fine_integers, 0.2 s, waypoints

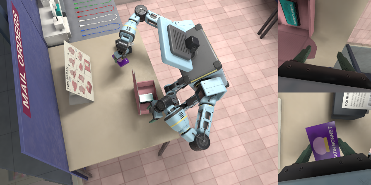R 519 -296 119, 7 -16 -98, -94 -35 -1, 82. L 455 253 210, 37 -5 -93, 13 99 0, 86. Base. Camera 712 719 1682, -14 -40 -91, -96 29 3
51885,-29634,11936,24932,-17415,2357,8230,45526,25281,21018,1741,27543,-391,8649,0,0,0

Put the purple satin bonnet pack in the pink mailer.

46291,-26041,12736,26266,-15418,2399,7273,45527,25304,21021,1736,27564,-363,8649,10,10,-3
